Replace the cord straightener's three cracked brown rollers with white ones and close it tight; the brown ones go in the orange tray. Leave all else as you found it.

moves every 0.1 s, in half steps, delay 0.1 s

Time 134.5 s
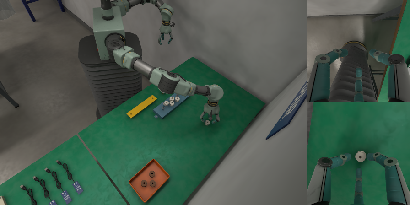C554 R600734387514598485433521571044t500470646i526515646m474515646e524654392 L531710558500600500595500469061t500538646i533481646m467481647e495647618

R496544502
R496544502t500503500i497498500m503498500
R496532502t500507500i494496500m506497500
R497518500t500503499i496497499m504498499
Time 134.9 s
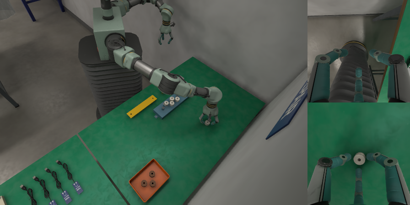C554 R600740387514598485433521571041t500472646i525515646m475514646e525658393 L531710558500600500595500469061t500538646i533481646m467481647e495647618

Rt500501500i498499500m501499500
R496502502t500504501i496498501m503498501
Rt500503501i497499501
R496498502t500504500i496498500
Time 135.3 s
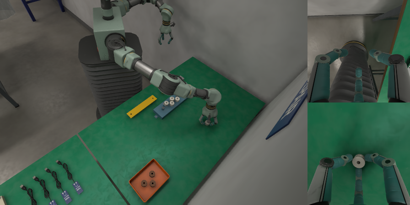C554 R600742387514598485433521571032t500476647i521512647m479512647e525659393 L531710558500600500595500469061t500538646i533481646m467481647e495647618

Rt500503498i496498498m504498498
Rt500508497i490494495m510495495
Rt500512495i484491492m516491492
Rt500512495i484491492m516491492
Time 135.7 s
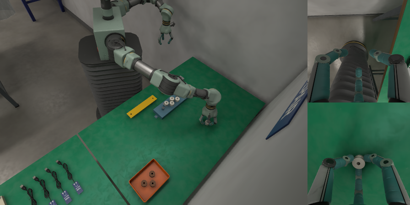C554 R600743387514598485433521571027t500478646i519511646m481511646e525659393 L531710558500600500595500469061t500538646i533481646m467481647e495647618

R496494502
R496484502
R496470502
R496444504
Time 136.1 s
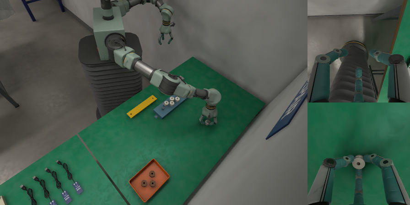C554 R600742387514598485433521571026t500479646i518510646m481511646e525659393 L531710558500600500595500469061t500538646i533481646m467481647e495647618

R492418509
R481392521
R466380534
R446384553
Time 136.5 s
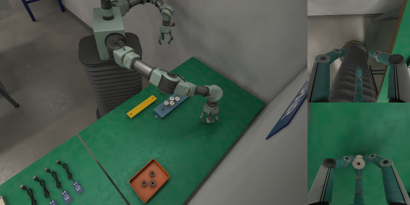C554 R599731388514598485433521571026t500479646i518510646m481511646e522651389 L531710558500600500595500469061t500538646i533481646m467481647e495647618

R428400572
R413428589
R404452599
R398474605e474478478
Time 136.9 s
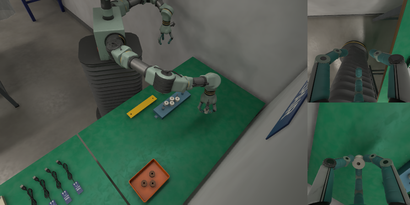C554 R590717398515598485433521571026t500479646i518510646m481511646e515643383 L531710558500600500595500469061t500538646i533481646m467481647e495647618

R396486608e481484485
R394494609e488486492
R393496611e499488501
R393496611
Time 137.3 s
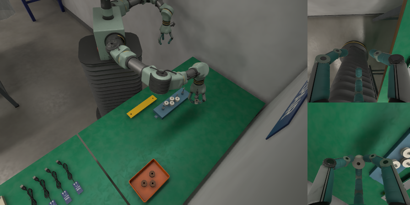C554 R575715414515598484433522571026t500479646i518510646m481511646e512641380 L531710558500600500595500469061t500538646i533481646m467481647e495647618

R393500608
R397510604
R406526596
R428544572
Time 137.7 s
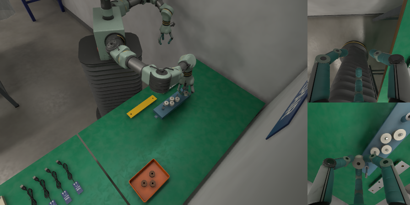C554 R560716429515598484433522571026t500479646i518510646m481511646e514641382 L531710558500600500595500469061t500538646i533481646m467481647e495647618

R453554549
R473546527
R486532512
hold
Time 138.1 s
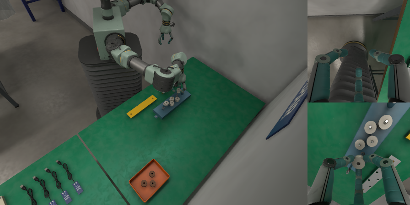C554 R553723437514598484433521571026t500479646i518510646m482511646e518644385 L531710558500600500595500469061t500538646i533481646m467481647e495647618

hold
hold
Ri484492492m514490492
hold
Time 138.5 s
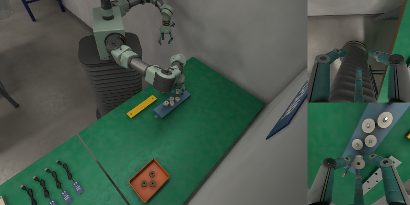C554 R552725437514598485433521571026t500479646i518510646m481511646e518644385 L531710558500600500595500469061t500538646i533481646m467481647e495647618

hold
R501504499
R503510497500498500500t500507497i489495495m510494495
R503516497
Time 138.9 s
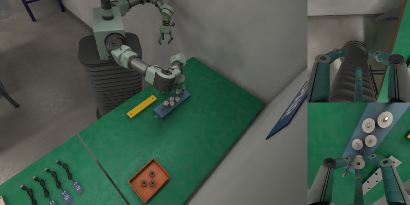C554 R552725437514598485433521571026t500479646i518510646m481510646e518645385 L531710558500600500595500469061t500538646i533481646m467481647e495647618

R500518497
R499518499
R497516500
hold
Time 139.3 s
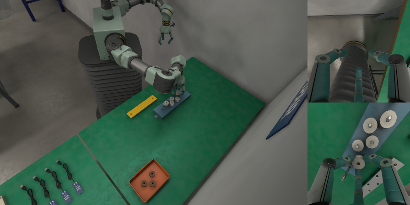C554 R553728437514598485432521571027t500479646i518511646m481511646e518646385 L531710558500600500595500469061t500538646i533481646m467481647e495647618

Rt500508497i488494495
hold
hold
R499498501t500509496i487492493m512492494
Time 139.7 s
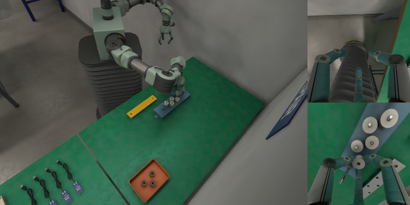C554 R553729437514598485432521571027t500479646i518511646m481511646e518647385 L531710558500600500595500469061t500538646i533481646m467481647e495647618

Rt500511495i485491492m514491493
R499500501i484491492
R499508501
R497518500
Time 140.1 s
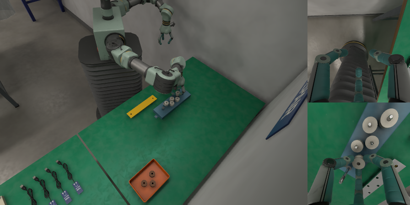C554 R553730437514598485432521571026t500479646i518510646m481511646e518647385 L531710558500600500595500469061t500538646i533481646m467481647e495647618

R497526500
R497526500t500508497i488494495m511493495
R497520500t500503499i496498498m504497498
R497512500t500499500i501500500m499500500
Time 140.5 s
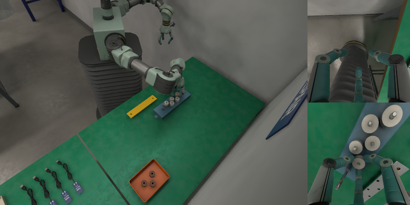C554 R553734437514598485432521571027t500479646i519511646m481511646e519649386 L531710558500600500595500469061t500538646i533481646m467481647e495647618

Rt500498500i502501500m498501500
Rt500497500i503501500m497502500
Rt500496500i503502500m497502500
Rt500494500i505503500m495503500
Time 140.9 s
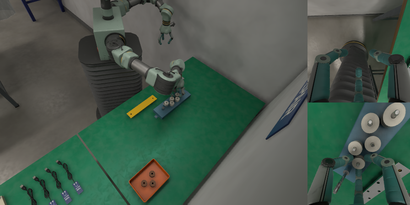C554 R553735437514598485432521571033t500475646i522512646m478513646e519650386 L531710558500600500595500469061t500538646i533481646m467481647e495647618

hold
Ri503502500
R499494501t500498501m498501501
R499478501e500484500
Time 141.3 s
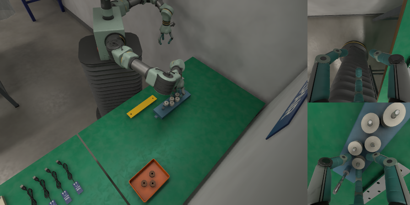C554 R553735437514598485432521571043t500470646i526514646m474515646e519650386 L531710558500600500595500469061t500538646i533481646m467481647e495647618

R499458501i501501500e499478501
R496444502e494468497
R496438502
R496426502
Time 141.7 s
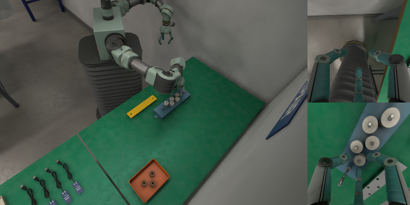C554 R553728437514598485432521571045t500469647i526515646m473515647e518646385 L531710558500600500595500469061t500538646i533481646m467481647e495647618

R497414500
R499402501
R499404501501500501500
R499426501509500508500
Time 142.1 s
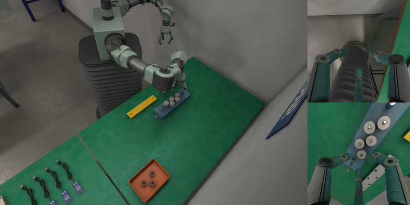C554 R553716437514598485432521571045t500469647i527515646m473515647e515640384 L531710558500600500595500469061t500538646i533481646m467481647e495647618

R500454500518500516500
R500478497525500523500
R500494497527500524500
R500498497521500519500
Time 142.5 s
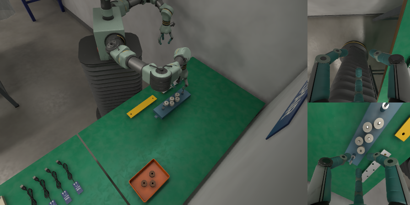C554 R552711437505600495431507572045t500470647i527515646m473515647e512640381 L531710558500600500595500469061t500538646i533481646m467481647e495647618

hold
hold
hold
hold
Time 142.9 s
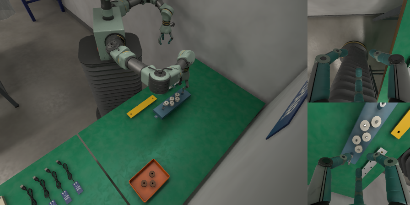C554 R553711437500600500431500572045t500470647i527515646m473515647e512641380 L531710558500600500595500469061t500538646i533481646m467481647e495647618

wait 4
R496500502
hold
hold
hold
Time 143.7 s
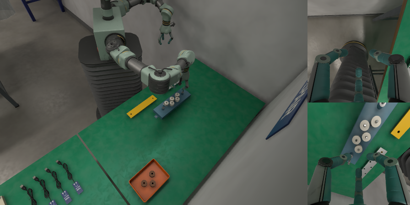C554 R552711437500600500431500572045t500470647i527515646m473515647e512641380 L531710558500600500595500469061t500538646i533481646m467481647e495647618

hold
B500500498
B500500492
B500500482
B500500471
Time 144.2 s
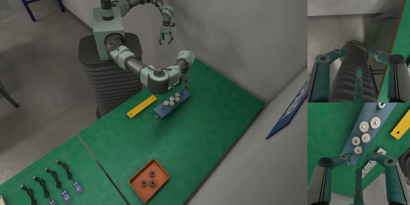C554 R551711434500600500432500574045t500470647i527515646m473515647e509641378 L533710556500600500594500467061t500538646i533481646m467481647e498647617

B500500461
B500500451
B500500443
B500500435
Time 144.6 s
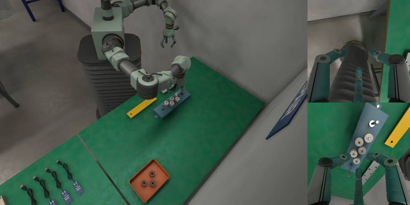C554 R542711420500600500442500582045t500470647i527515646m473515647e493641369 L539710542500600500589500455061t500538646i533481646m467481647e512647607

B500500428
B500500422
B500500417
B500500414
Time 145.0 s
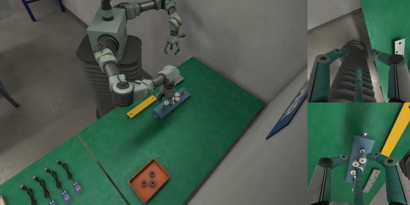C554 R523711399500600500460500592045t500470647i527515646m473515647e465641360 L545710519500600500578500438061t500538646i533481646m467481647e532647588

B500500411
B500500411
B500499411
B500499412
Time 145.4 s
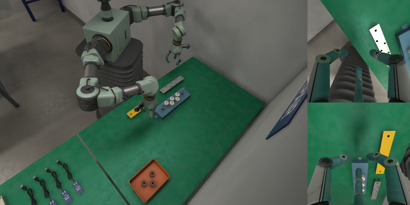C554 R496711379500600500484500599045t500470647i527515646m473515647e430641356 L547710491500600500561500420061t500538646i533481646m467481647e551647561

B500500415
B499500419
B499500424
B500500430
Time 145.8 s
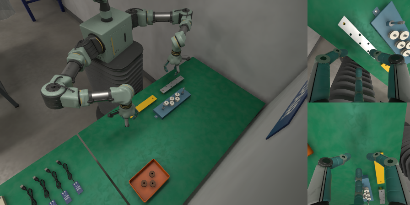C554 R467711368500600500506500600045t500470647i527515646m473515647e397641360 L541710465500600500541500409061t500538646i533481646m467481647e561647533

B500500438
B500500446
B500500455
B500500464
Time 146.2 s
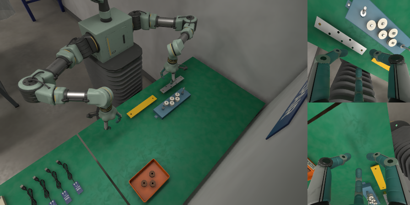C554 R446711364500600500522500598045t500470647i527515646m473515647e376641367 L535710449500600500527500404061t500538646i533481646m467481647e565647512

B500500474
B500500484
hold
hold
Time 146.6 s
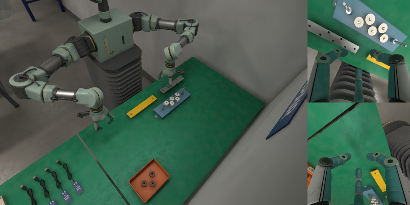C554 R439711364500600500527500596045t500470647i527515646m473515647e369641370 L532710443500600500521500402061t500538646i533481646m467481647e565647505

hold
hold
hold
E501500
E512501
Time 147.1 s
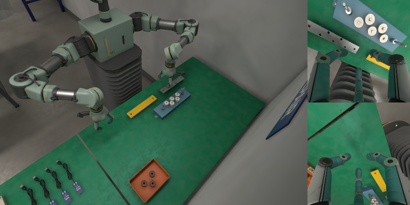C554 R439711364500600500527500596045t500470647i527515646m473515647e369641370 L532710443500600500522500402061t500538646i533481646m467481647e565647505

E535502
E568505
E602508
E631511
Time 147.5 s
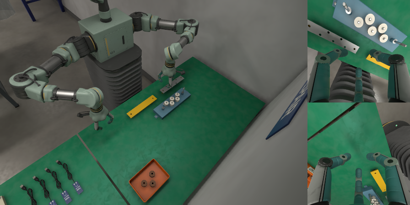C554 R439711364500600500527500596045t500470647i527515646m473515647e369641370 L532710443500600500522500402061t500538646i533481646m467481647e565647505

E652512
E662513
E660513
E646512
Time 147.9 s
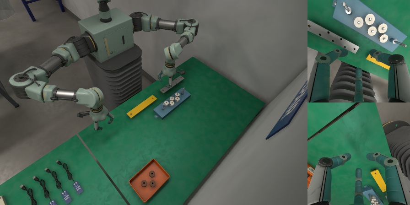C554 R439711364500600500527500596045t500470647i527515646m473515647e369641370 L532710443500600500522500402061t500538646i533481646m467481647e565647505

E622510
E589507
hold
hold
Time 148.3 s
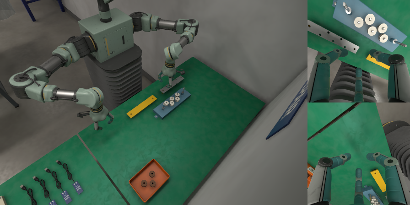C554 R439711364500600500527500596045t500470647i527515646m473515647e369641370 L532710443500600500522500402061t500538646i533481646m467481647e565647505

hold
hold
hold
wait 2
R516478518500492500500 L513478520
